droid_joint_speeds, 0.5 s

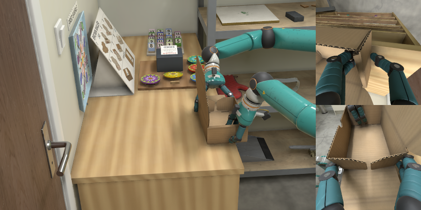R joints 94 68 -59 80 135 -62 19, 606 -118 28, 0 82 -57, 100 1 1, 126, tips 0 -78 144, 12 77 145, -12 75 145. L joints 112 63 -68 106 81 -74 -21, 584 92 28, 31 -22 -93, 4 98 -22, 19, tips 0 13 146, 12 -24 147, -12 -22 147. Torso joints 313. Base. Camera 820 1253 801, 0 -88 -48, -100 2 -4

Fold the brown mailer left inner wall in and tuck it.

[0.00, 0.00, 0.00, 0.00, 0.00, 0.00, -0.01, 0.03, 0.000, -0.002, 0.000, 0.000, 0.000, 0.000, 0.000, 0.000, 0.000, -0.11, 0.09, 0.09, 0.02, 0.10, 0.18, -0.14, 1.00, 0.000, -0.041, -0.025, 0.000, 0.037, -0.013, 0.000, 0.038, -0.015, 0.001, 0.000, 0.000, 0.000]
